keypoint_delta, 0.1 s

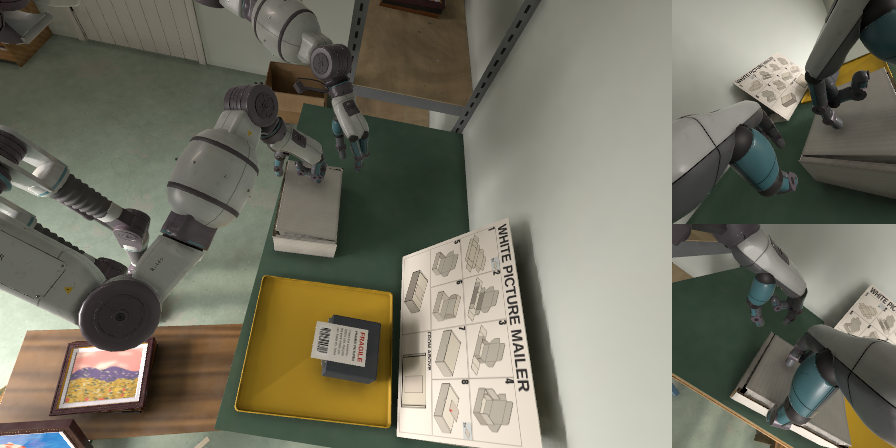R -6 735 572, -6 100 1, 100 6 -7, 54, tips 21 7 154, 21 108 154, 8 54 92. L 131 738 639, 15 96 -23, -52 27 81, 31, tips 21 -23 153, 22 -93 155, 9 -54 93. Base. Camera 1692, 11 86 50, 99 -12 0

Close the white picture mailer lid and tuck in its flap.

R511510499482491503471504503t500500500i500498501m500500500 L477474509495500506486506509i500501500m500500499 B500500500
